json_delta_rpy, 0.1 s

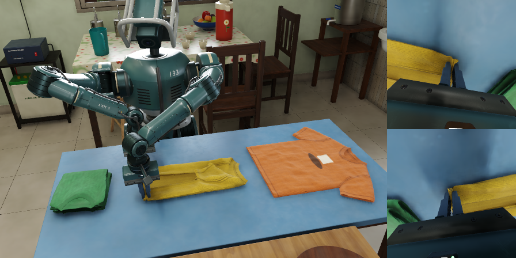R 352 -102 817, 24 4 -97, -1 100 4, 6. L 477 -101 816, -7 5 -100, 0 -100 -5, 6. Base. Camera 1347 -76 1578, -84 14 -52, 19 98 -4

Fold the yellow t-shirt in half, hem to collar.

{"right": {"grip": 0.04}, "left": {"grip": 0.04}}
